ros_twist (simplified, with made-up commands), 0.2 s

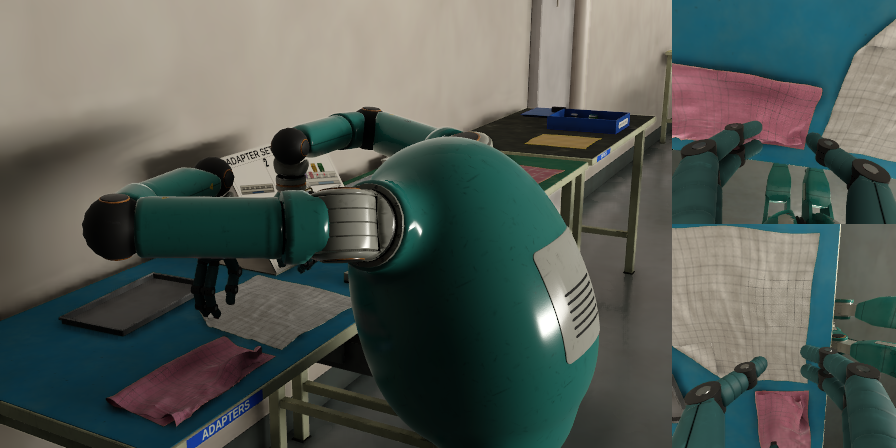R 372 -74 932, 0 0 -100, -100 -2 0, 36, tips 0 -27 146, 12 26 146, -12 26 146. L 391 134 912, -1 0 -100, 11 -99 0, 47, tips 0 33 146, 12 -32 147, -12 -32 147. Base. Camera -561 1276 1481, 50 -82 -28, -85 -52 -2

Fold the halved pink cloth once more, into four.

right_twist: {linear: {x: 0.013, y: -0.058, z: 0.012}, angular: {x: 0.00, y: 0.00, z: 0.00}}
right_gripper: {position: 0.036}
right_thumb: {thumb_x: 0.000, thumb_y: 0.000, thumb_z: 0.000}
right_index: {index_x: 0.000, index_y: 0.000, index_z: 0.000}
right_middle: {middle_x: 0.000, middle_y: 0.000, middle_z: 0.000}
left_twist: {linear: {x: 0.022, y: -0.059, z: 0.005}, angular: {x: 0.00, y: 0.00, z: -0.41}}
left_gripper: {position: 0.047}
left_thumb: {thumb_x: 0.000, thumb_y: 0.000, thumb_z: 0.000}
left_index: {index_x: 0.000, index_y: 0.000, index_z: 0.000}
left_middle: {middle_x: 0.000, middle_y: 0.000, middle_z: 0.000}
cmd_vel: {linear: {x: 0.000, y: 0.000}, angular: {z: 0.00}}
